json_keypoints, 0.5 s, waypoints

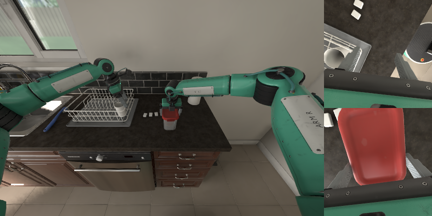R 680 -52 126, 18 1 -98, 3 -100 -1, 109. L 661 217 239, 8 -25 -97, -96 -27 -1, 76. Camera 139 1 595, 79 0 -62, 0 -100 0
{"right": {"points": [658.4, -53.9, 243.6, 678.2, 12.1, 126.0, 682.4, -116.7, 125.1]}, "left": {"points": [651.5, 246.8, 354.6, 614.7, 204.0, 238.4, 706.9, 230.0, 239.2]}}

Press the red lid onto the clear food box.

{"right": {"points": [659.8, -53.9, 224.6, 677.8, 5.5, 106.7, 681.8, -110.4, 106.0]}, "left": {"points": [654.4, 246.8, 353.1, 617.3, 204.1, 237.0, 709.5, 230.1, 237.5]}}
